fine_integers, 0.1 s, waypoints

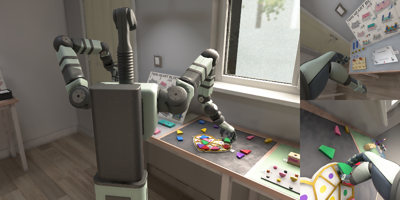R 316 -483 39, 0 0 -100, -15 -99 0, 28, tips 13 18 104, 20 58 106, 6 61 105, -9 36 48. L 524 203 307, 0 0 -100, -100 0 0, 81, tips 13 10 103, 18 -89 104, 3 -89 105, -11 -90 102. Base. Camera -914 -262 661, 94 16 -31, 16 -99 -2
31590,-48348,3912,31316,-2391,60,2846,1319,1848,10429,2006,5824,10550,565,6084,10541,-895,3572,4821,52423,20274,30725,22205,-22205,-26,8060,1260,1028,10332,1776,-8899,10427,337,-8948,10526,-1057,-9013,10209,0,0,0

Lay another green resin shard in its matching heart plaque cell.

31618,-48331,3611,31336,-2348,301,1413,1377,2542,10323,1969,5623,10428,550,5639,10430,-898,3574,4813,52412,20239,30720,22210,-22209,-10,8060,1260,1028,10332,1776,-8899,10427,337,-8948,10526,-1057,-9013,10209,16,17,-1
